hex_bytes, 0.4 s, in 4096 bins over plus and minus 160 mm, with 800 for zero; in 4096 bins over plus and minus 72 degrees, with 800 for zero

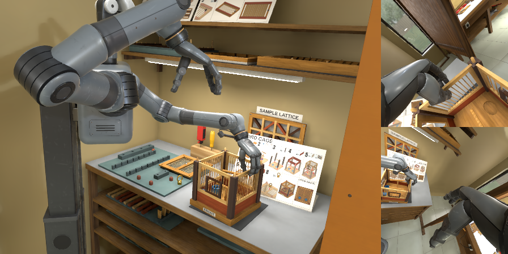R 21 147 876, 0 100 0, 98 0 21, 96, tips 17 -13 122, 29 106 123, 6 107 125, -18 107 121. L 276 541 1197, 4 100 -5, -65 6 76, 18, tips 17 -29 123, 25 -65 125, 6 -63 124, -13 -38 65. Camera 1588, 2 29 96, 100 -6 0

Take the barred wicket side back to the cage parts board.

8008008008008008000008008008008008008008008008008008008008177F966280F7FF7D7CEA8008008008008008008008008007FD7F3802
